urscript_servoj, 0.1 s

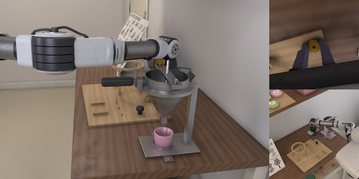R joints 50 95 -97 84 -84 83 35, 817 -78 22, 1 0 -100, -1 -100 0, 25. Torso joints 632. Camera 554 -842 429, 19 90 -38, 98 -20 2
servoj([0.8653, 1.6624, -1.6900, 1.4736, -1.4722, 1.4530, 0.6075])
rq_move(198)
set_torso([0.632])

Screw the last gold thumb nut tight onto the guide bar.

servoj([0.8659, 1.6658, -1.6872, 1.4741, -1.4690, 1.4560, 0.6074])
rq_move(254)
